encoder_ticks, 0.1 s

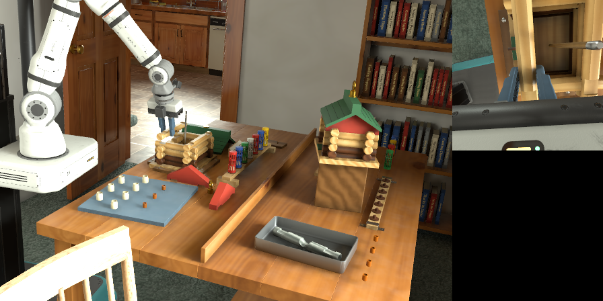R joints -21 12 128 23 35 100, 427 191 120, 4 25 -97, 99 -13 0, 24. Torso joints 417. Base. Camera 1018 -1492 654, -21 93 -32, 97 24 6
1814,2181,3510,2312,2445,3181,24,417,0,0,2048

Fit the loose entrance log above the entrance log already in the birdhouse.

1813,2200,3517,2329,2419,3161,0,417,0,0,2048
